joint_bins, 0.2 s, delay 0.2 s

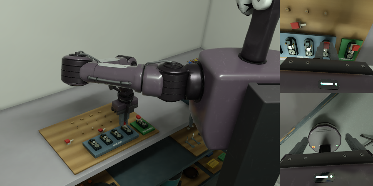R joints -4 2 -29 115 -1 -110 29, 369 -59 41, 0 0 -100, 0 -100 0, 110. L joints 82 72 -102 116 -73 -11 -16, 376 313 57, 0 1 -100, 52 -85 0, 15. Torso joints 744. Base. Camera -682 472 888, 83 -17 -53, -15 -99 8

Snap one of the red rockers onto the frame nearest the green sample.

128 128 128 128 128 128 128 255 128 128 128 128 128 128 128 60 128 128 128 128
